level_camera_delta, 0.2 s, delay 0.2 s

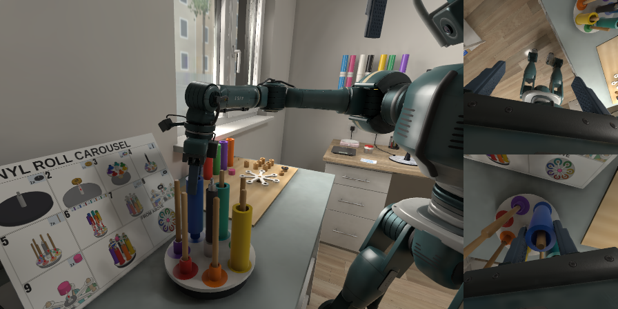R -82 242 541, -10 100 0, 2 1 100, 42. L 210 -77 311, 0 100 0, -32 0 95, 110. Base. Camera 426, 1 29 96, 100 -4 0

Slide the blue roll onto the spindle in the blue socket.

R500523500500500500496 L500500500 B500500500
